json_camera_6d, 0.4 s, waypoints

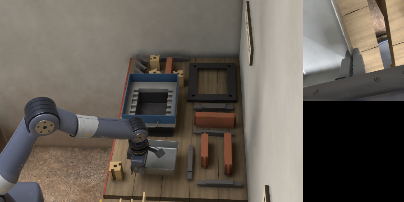R -34 259 1729, 8 72 69, -15 69 -70, 3. Base. Camera 1465, -8 -71 -69
{"arm": {"position": [-0.034, 0.259, 1.729], "rotation": [0.985, 0.052, -0.162, -0.153, 0.694, -0.703], "gripper": 0.003}, "base": [0.000, 0.000, 0.000]}

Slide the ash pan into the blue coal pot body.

{"arm": {"position": [-0.051, 0.159, 1.686], "rotation": [0.987, 0.041, -0.154, -0.138, 0.707, -0.694], "gripper": 0.000}, "base": [0.000, 0.000, 0.000]}
